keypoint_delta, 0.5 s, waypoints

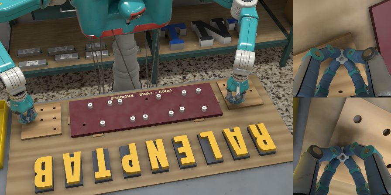R -461 1074 906, -1 100 1, 98 1 -20, 10, tips 0 -11 122, 12 0 122, 0 13 122, -12 0 123. L 356 1073 1005, 0 100 1, -84 1 -55, 10, tips 0 12 122, 12 0 122, 0 -12 122, -12 0 123. Base. Camera 1115, 0 73 69, 100 0 0

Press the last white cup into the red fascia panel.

R531462497510500498490499502t500524483i468500474m500466473r535500471 L444461503509500505492500494t500476482i466500471m500535471r535500469 B500500500
